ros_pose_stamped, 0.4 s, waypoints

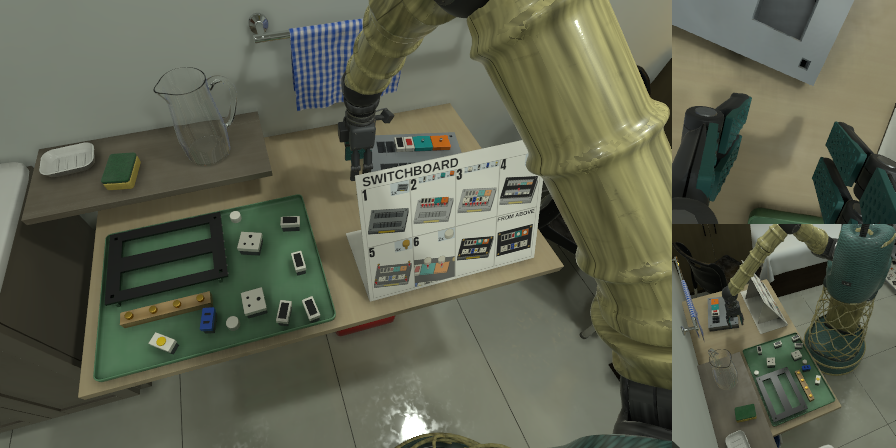R 688 -518 106, 0 0 -100, -69 73 0, 60. Base. Camera 367 64 800, 31 -47 -82, -83 -55 0
pose: {position: {x: 0.6877, y: -0.5177, z: 0.1059}, orientation: {x: 0.370, y: -0.929, z: 0.000, w: 0.003}}
gripper: {position: 0.0600}
base: {forward: 0.0000, left: 0.0000, turn_left: 0.000}

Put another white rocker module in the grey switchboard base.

pose: {position: {x: 0.6991, y: -0.3698, z: 0.0936}, orientation: {x: 0.410, y: -0.912, z: -0.001, w: 0.003}}
